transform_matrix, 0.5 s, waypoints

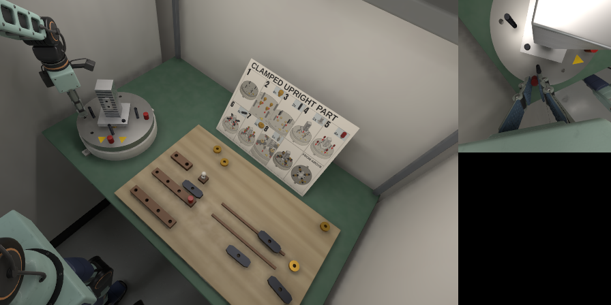R 395 414 118, 0 0 -100, -26 -97 0, 17. Base. Camera 203 -291 821, 48 27 -83, 64 -76 12
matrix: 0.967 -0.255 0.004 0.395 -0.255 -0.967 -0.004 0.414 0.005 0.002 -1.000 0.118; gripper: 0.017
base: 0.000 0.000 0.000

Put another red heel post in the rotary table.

matrix: 0.967 -0.255 0.004 0.395 -0.255 -0.967 -0.003 0.413 0.005 0.002 -1.000 0.106; gripper: 0.000
